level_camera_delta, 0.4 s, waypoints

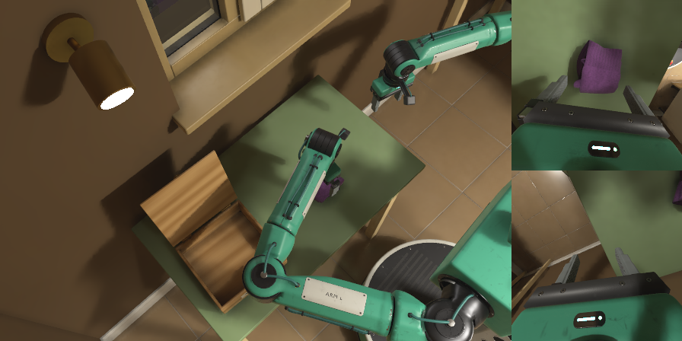R 302 1287 777, -1 100 -1, -89 -1 -45, 70. L 98 1350 566, 0 100 -1, 58 -1 -81, 110. Camera 1422, -6 91 40, 100 7 0

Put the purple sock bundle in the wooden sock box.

R500500500 L506556499500500500500
